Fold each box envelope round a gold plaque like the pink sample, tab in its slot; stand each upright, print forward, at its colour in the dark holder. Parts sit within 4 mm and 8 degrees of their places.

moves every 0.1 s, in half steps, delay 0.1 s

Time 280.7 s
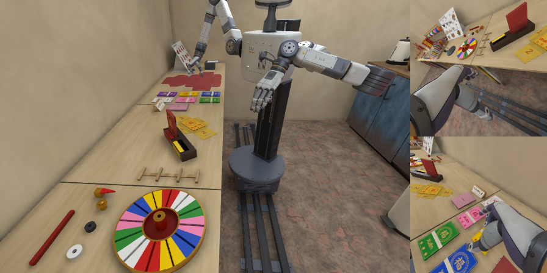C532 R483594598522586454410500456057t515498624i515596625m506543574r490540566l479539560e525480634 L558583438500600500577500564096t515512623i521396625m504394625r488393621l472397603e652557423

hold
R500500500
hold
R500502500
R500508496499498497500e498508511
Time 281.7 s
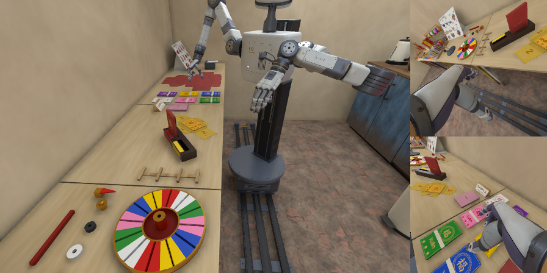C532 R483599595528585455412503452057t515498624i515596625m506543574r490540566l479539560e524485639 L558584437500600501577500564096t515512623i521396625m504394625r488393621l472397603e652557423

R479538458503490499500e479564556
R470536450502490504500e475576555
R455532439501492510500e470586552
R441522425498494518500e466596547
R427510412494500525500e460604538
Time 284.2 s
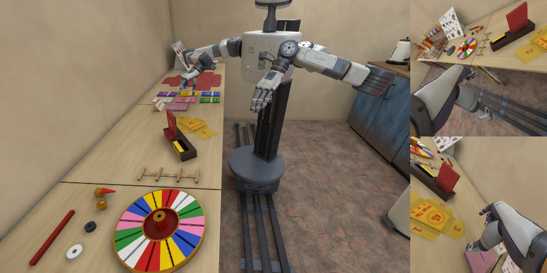C532 R472596519476595481424469442057t515498624i515596625m506543574r490540566l479539560e474565621 L558583437500600500577500564096t515512623i521396625m504394625r488393621l472397603e652557423

R500500500502500501500
hold
hold
hold
Li499499499m500505500r500501500
Li497499499m500529496r500518501l500505502
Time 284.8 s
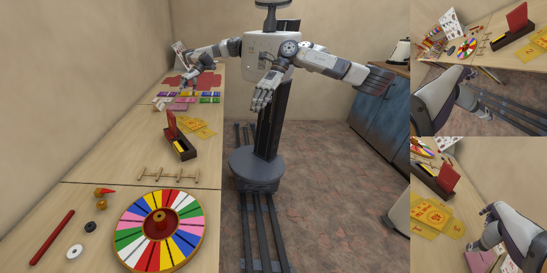C532 R472596519475595482424469442057t515498624i515596625m506543574r490540566l479539560e473565620 L558583437500600501577500564096t515512623i521396625m504394625r488393621l472397603e652557423

Li495498499m501554476r500548490l502530505
Li495497498m502553457r502564461l507558488
Lm502533455r503548449l507558460
Lm502511471r502520458l503533452
hold
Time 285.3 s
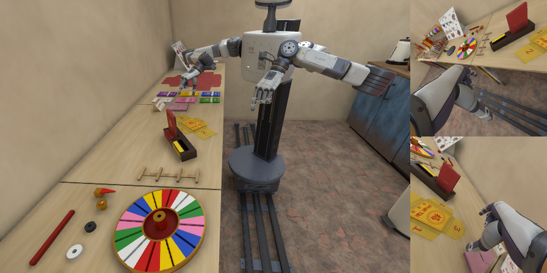C532 R472596519475595482424469442057t515498624i515596625m506543574r490540566l479539560e473565620 L558583438500600501577500564072t515512623i515395623m506456578r490461575l478463572e652557423

Lm500501496r500501493
Lr500500498l501500498
Rt500503500i500498500 Lt500498501i500504502r500499497l500500499
R503506495t500509497i499490493 L482508510500510500500t500488501i500518498
R506512487t500512490i500488490 L457518523500524500500i500518497
R509522478t500511491i500491493 L432530538501540498500t500487501i500513495r500500499
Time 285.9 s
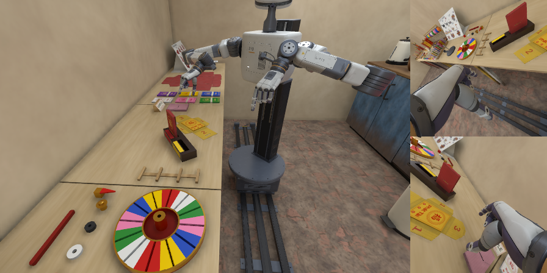C532 R473597518475595481424469442047t515504623i515588623m506543574r490540566l479539560e473566619 L556584439500600501580500561061t515508624i515407625m506457574r490460567l478461560e649559422

R508526472t500513499i501490502m500500499r500500498l500500498 L415538546501550498500i501512484
R510530469t500500499i500499496m500500501r499500500l501500500 L406542552501556498500t500496498i501511487
R512528470t500502498i500498499m500500501 L404542551501556498500t500494493i501510489
R512530472t501511493i501489495m500500498r500500498l500501499 L406540552501556498500t500490486i501509497
R511530471t500496498i500504500m500500499r500500499l500500499 L405542554500556500500t501489483i501506499
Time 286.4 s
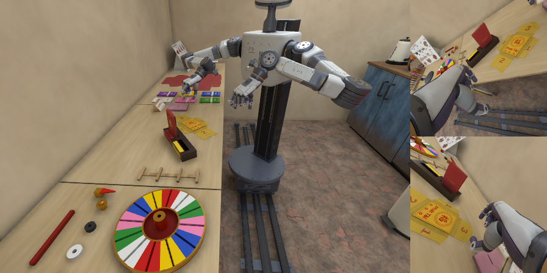C532 R475603512475595482424469442033t515513617i515580616m506543574r490540566l479539560e472571612 L537593449502600501597498525040t515495624i516424608m506457574r490460566l478461560e631568419

R511530471t500499501i500500499r501500500l500500499 L405542554498556499500t501490487i501505500e404526511
R511530471t501504501i501495498m500500499r500500499l500500499 L404542551498556499500t501490494i500505500
R512532472t499496500i499503498m500500499r500500499 L403540553498556499500t501489498i500504500
R510534473498500499500t500499499i500502500m500500501r500500501l500500501 L405542554500556500500t500497499i500503499l501500499
R510536476t499492498i499508499m500500502e503518476 L406544552500556500500t500503500i500501500l501500500
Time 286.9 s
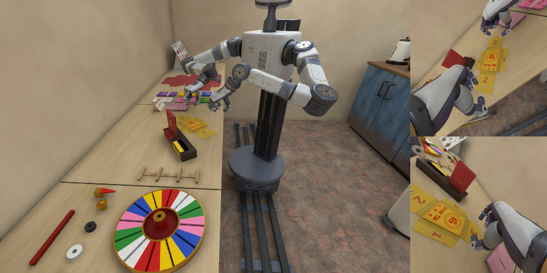C532 R478610504475595482424469442025t516518615i516574615m506543572r490540564l478539558e472578603 L513604463505600499597495476018t517478607i517433608m506457574r490460566l478461560e606575423

R508536479t500497497r500500502 L407548551498556499500t500499500
R506538483 L415558546498556499500
R506540487 L421568543498554499500
R504536493 L441570534500548500500t500497499i500502499
R503528495 L460560522499538502500t501491497i502509496m500500498r500500498l500499498
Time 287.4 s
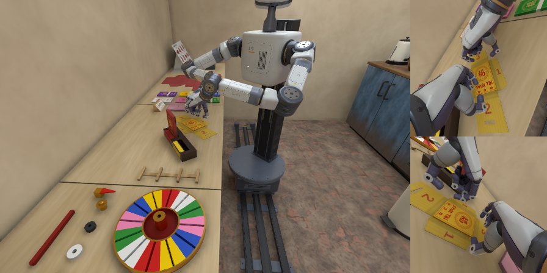C532 R480620499476595481424469442036t515512612i515582614m506543574r490540566l478539559e474583598 L490618475506600496574493433015t517475606i517434608m506457574r490460566l479461560e580580435

R502516497 L482540510499522502500t500499500i500501500m500499500r500501500l500499500
L493516503i499498501m500500501r500500501
R500500500 L500502500499502502500t500502502i499495502r500500501l500500501
hold
hold
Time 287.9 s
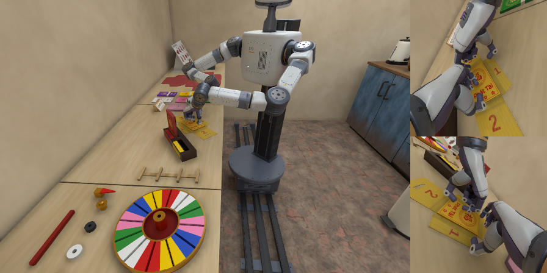C532 R480624498476595481424469442036t515511612i515582614m506543574r490540566l478539559e475585598 L485626478504600495561493421012t517473606i517435608m506457574r490460566l479460560e574582441

hold
hold
hold
L498498499
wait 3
R498512499 L500514500
R498522499502500501500 L498526499
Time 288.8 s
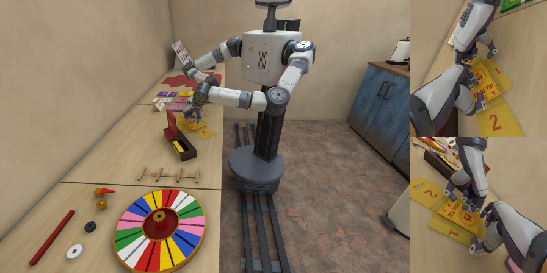C532 R480624499476595481424469442036t515511612i515582614m506543574r490540566l478539559e475585598 L485626478504600495561493421011t517472607i518434608m506457574r490460566l479460560e574582441

R498524499 L500528500
R500518500 L500518500
R500512500 L500510500
L500506500
R499508502 L498504499
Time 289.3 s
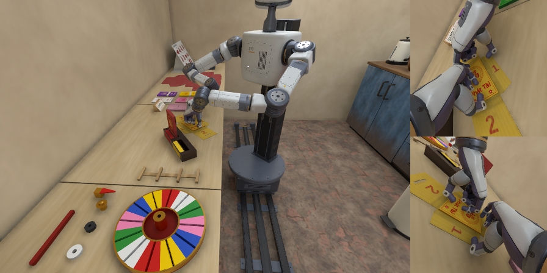C532 R480628498475595482424469442035t515512612i515582614m506543574r490540566l478539559e475587598 L485631478504600495561493421011t517472607i518434608m506457574r490460566l479460560e574584442

Rt500498501 L498502496
L496502495
Rt500497502
L495502497
Rt500496502 L497502498
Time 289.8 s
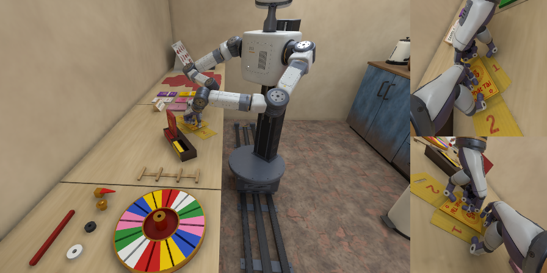C532 R480628499476595482424469442034t515513612i515582614m506543574r490540566l478539559e475587598 L484631478504600495561493421011t517472607i518434607m506457574r490460566l479460560e574584442

Li499500501
Rt500495502
Li499499501
Rt500495502
hold
Rt500494502 L500498500
L503492502
Rt500494501 L515486507
L531484515
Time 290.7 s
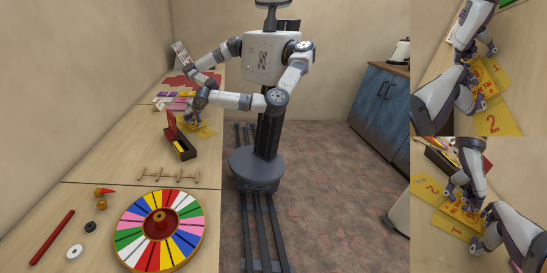C532 R480627498476595482424469442035t515512613i515582614m506543574r490540566l478539559e475587598 L485630478504600495561493421012t517472607i517433608m506457574r490460566l479460560e574584441

Rt500494501 L545492523i500501500e530502479
L549502531e532506480
Re498498499 L541510528
Rt501494501 L526516519501500498500
Rt501493501 L512518507i500500499
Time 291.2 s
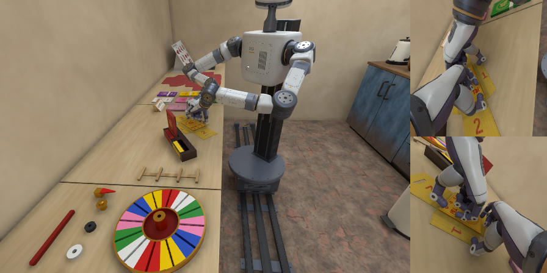C532 R480627498475595482424469442036t515512612i515582614m506543574r490540566l478539559e475586598 L495629483504600494561493421011t517472607i517434608m506457574r490460566l479460560e581585437

L503516502
L498510499
Rt500494501 L493504496
L492500495
L493500496
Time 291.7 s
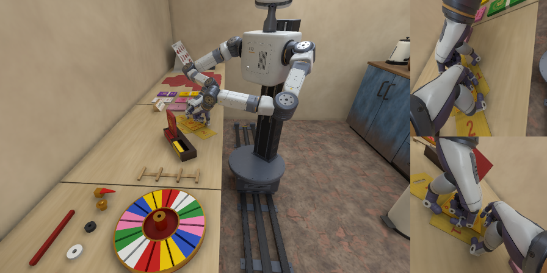C532 R480628498475595482424469442036t515512612i515582614m506543574r490540566l478539559e475586598 L496632484504600495561493421011t517472607i517434607m506457574r490460566l479460560e582587438

L495500497
Rt500494500
Rt500495500
hold
hold
hold
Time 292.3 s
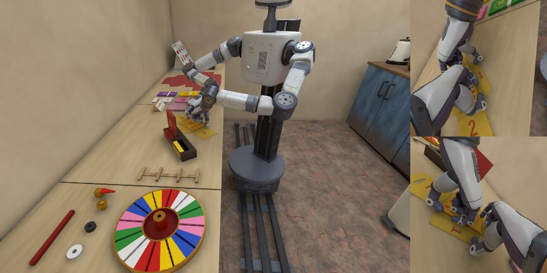C532 R480628498475595482424469442036t515512611i515582614m506543574r490540566l478539559e475586598 L495632483504600495561493421011t517472607i517434607m506457574r490460566l479460560e581587438

Rt500496500
R502504501t499496500 L500496500
R502500501 L500492500
R503494502t499495500 L495484497
R504488505 L487480494
R509484508t500499501 L473484486
R514486511t501503501 L462492478
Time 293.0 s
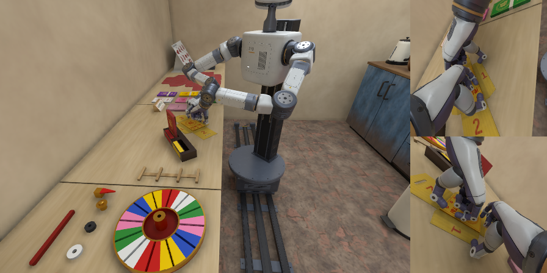C532 R481626499475595482424469442040t514507611i515582614m506543574r490540566l478539559e475586598 L493628483504600495561493421011t517472607i517434607m506457574r490460566l479460560e580585438

R516494512 L455498477
R516500512t501503501 L457502478
L475504487
R505502503
hold
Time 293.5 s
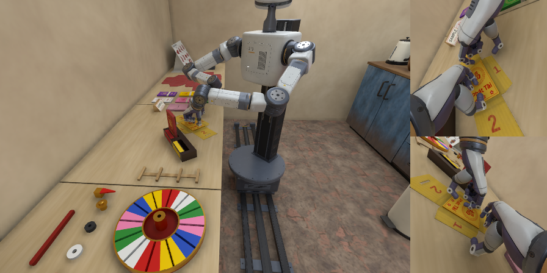C532 R484625502475595482424469442036t515511613i515582614m506543574r490540566l478539559e475586599 L485628478505600495561493421011t517472607i517434607m506457574r490460566l479460560e573583441

L500500500
hold
R498504499 L498506499
R497508498498500499500 L498512499
R497514498 L498520499499500502500
R497518498 L499524497
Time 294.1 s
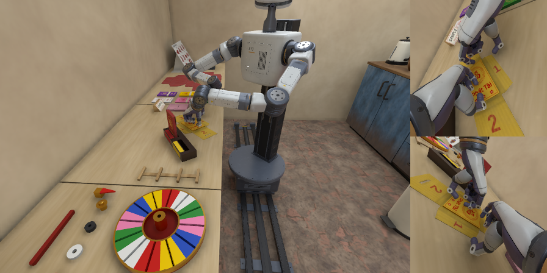C532 R484626501476595481424469442036t515511613i515582614m506543574r490540566l478539559e476587600 L484630478504600495561493421011t517472607i517434607m506457574r490460566l479460560e573584442

R497516498 L499524497
R495510497 L502526497
R490508494 L503528495i499499503
R488508493
R490504494 Li499498504
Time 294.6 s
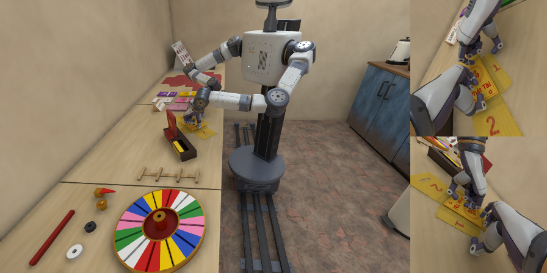C532 R483628501476595481424469442036t515512612i515582614m506543574r490540566l478539559e476587600 L484632478502600495561495421011t517472606i518435605m506457574r490460566l479460560e574585442

R492496495 Li499498505
R497494498t500499501e495492497 L504528493t500501500i499497505
R505496503 Li499497506
R508504505 L504528493i499496506
R505512503 Lt500501501i498495507
